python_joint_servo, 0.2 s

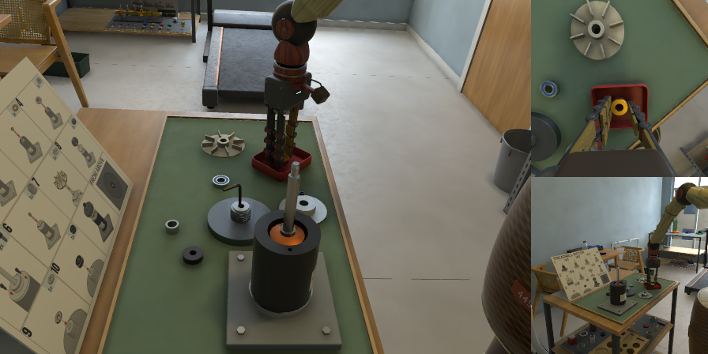R joints 45 32 34 76 0 38 13, 478 -447 42, 0 0 -100, -85 -53 0, 32. Torso joints 248. Base. Camera 790 340 568, -27 -77 -57, -95 29 6
arm.servo_j([0.784, 0.558, 0.587, 1.332, -0.006, 0.658, 0.234])
arm.gripper.move(0.032)
torso.move(0.248)
base.move(0.000, 0.000, 0.000)

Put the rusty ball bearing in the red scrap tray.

arm.servo_j([0.786, 0.569, 0.593, 1.327, -0.005, 0.643, 0.233])
arm.gripper.move(0.000)
